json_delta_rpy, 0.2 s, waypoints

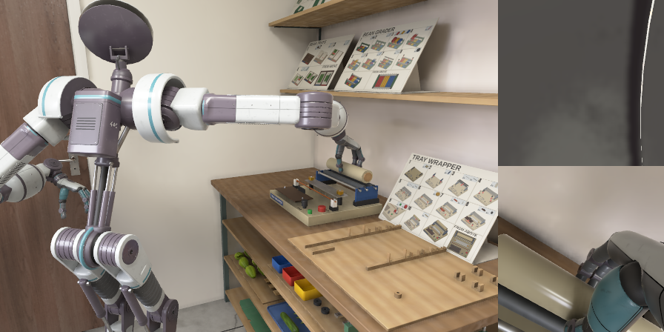R 611 -799 987, 0 0 -100, 59 -81 0, 52, tips 22 22 153, 34 94 154, 9 94 154. L 154 340 845, -37 -28 -89, -25 95 -19, 93, tips 21 -1 153, 30 -115 154, 6 -115 154. Base. Camera -1045 -809 1397, 93 27 -24, 28 -96 -2

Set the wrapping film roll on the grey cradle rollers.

{"right": {"position": {"x": -0.3, "y": 0.9, "z": -3.0}, "grip": 0.31, "thumb": {"thumb_x": 1.8, "thumb_y": 23.9, "thumb_z": -5.0}, "index": {"index_x": -1.1, "index_y": -12.2, "index_z": -1.9}, "middle": {"middle_x": -1.1, "middle_y": -12.3, "middle_z": -3.0}}, "left": {"position": {"x": -0.3, "y": 0.4, "z": -0.2}, "thumb": {"thumb_x": 0.2, "thumb_y": -0.3, "thumb_z": -0.4}, "index": {"index_x": 0.0, "index_y": 0.3, "index_z": -0.3}, "middle": {"middle_x": 0.0, "middle_y": -0.2, "middle_z": 0.0}}, "base": {"forward": -0.2, "left": 0.1, "turn_left": 0.0}}
